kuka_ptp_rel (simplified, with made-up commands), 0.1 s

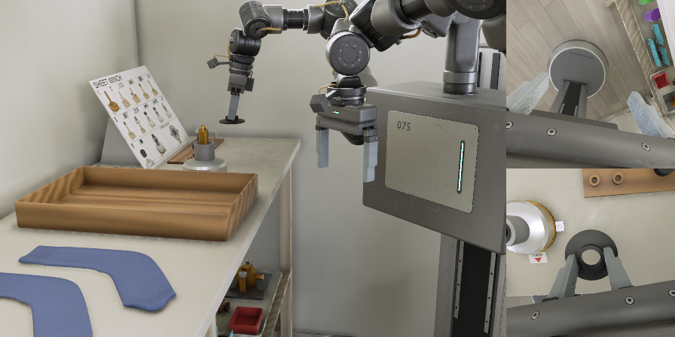R joints 43 141 -49 106 -73 30 -66, 135 -704 154, 16 -13 -98, -60 -80 0, 37. L joints 143 -3 -95 113 -56 45 -143, 313 -44 169, 0 0 -100, 0 -100 0, 110. Torso joints 565. Base. Camera 1045 721 468, -55 -79 -27, -82 57 -2

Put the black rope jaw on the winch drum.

R: PTP_REL {A1 -2.50, A2 -0.59, A3 4.09, A4 0.91, A5 -0.18, A6 0.70, A7 3.60}
R: GRIP(27.0)
L: PTP_REL {A1 0.01, A2 -0.05, A3 -0.01, A4 -0.06, A5 -0.01, A6 0.02, A7 -0.01}
